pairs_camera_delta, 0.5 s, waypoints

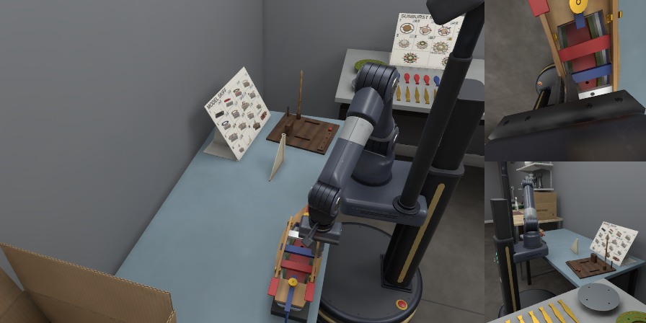R 220 264 1042, 5 77 64, -95 -15 26, 7. Base. Camera 1788, -4 -77 -64

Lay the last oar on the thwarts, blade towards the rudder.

position x=+0 y=+0 z=+2 grip=-7 | base forward=+0 left=+0 turn_left=+0.0
